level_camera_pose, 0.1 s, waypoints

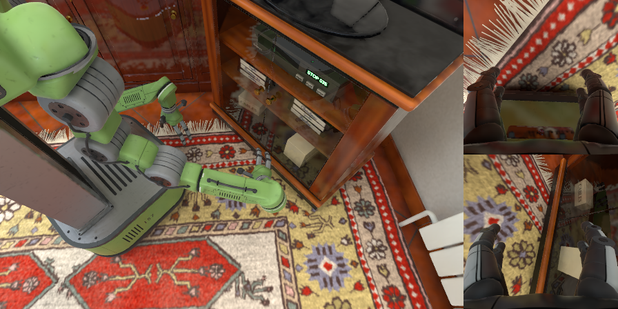R 68 849 435, -12 69 71, 45 -60 66, 126, tips 18 -74 146, 18 73 147, -18 74 146, -18 -74 147. L -274 914 664, -4 100 -4, 76 0 -65, 126, tips 18 74 147, 18 -74 147, -18 -74 147, -18 74 147. Camera 1067, -2 86 51, 100 2 0
R517712359488569571545440566126t500500500i500500500m500500500r500500500 L431729416496600496576500435126t500500500i500500500m500500500r500500500

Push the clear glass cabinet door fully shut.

done
